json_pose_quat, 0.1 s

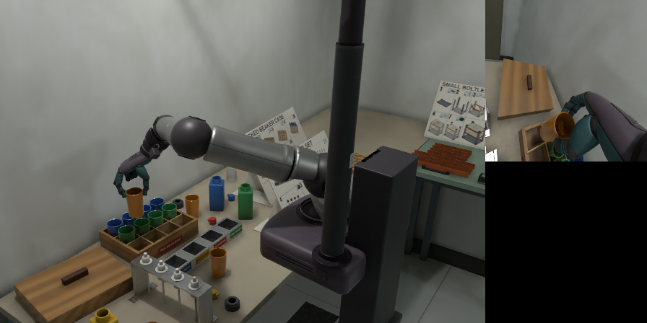R 644 162 257, 0 0 -100, 72 69 0, 46, tips 15 14 124, 24 75 125, 6 76 126, -10 43 56, -22 42 51. Base. Camera -519 1003 1026, 59 -69 -43, -76 -65 0
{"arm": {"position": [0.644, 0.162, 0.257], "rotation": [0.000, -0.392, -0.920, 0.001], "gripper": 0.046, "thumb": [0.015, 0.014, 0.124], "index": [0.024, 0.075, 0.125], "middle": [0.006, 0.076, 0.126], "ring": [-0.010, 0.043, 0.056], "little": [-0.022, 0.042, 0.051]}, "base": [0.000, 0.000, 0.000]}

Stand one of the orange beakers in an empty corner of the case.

{"arm": {"position": [0.645, 0.161, 0.239], "rotation": [0.000, -0.384, -0.923, 0.002], "gripper": 0.031, "thumb": [0.016, 0.032, 0.121], "index": [0.023, 0.067, 0.124], "middle": [0.005, 0.067, 0.124], "ring": [-0.010, 0.044, 0.055], "little": [-0.021, 0.041, 0.052]}}
